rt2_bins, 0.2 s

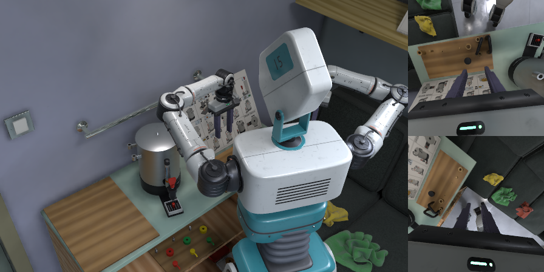R 370 -241 289, 0 0 -100, -61 -79 0, 32. L 504 58 202, -6 -2 -100, -41 91 1, 53. Base. Camera -824 520 1384, 73 -21 -65, -26 -97 1

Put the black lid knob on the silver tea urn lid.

0 128 128 128 128 128 128 190 130 112 103 129 125 197 150 128 128 128
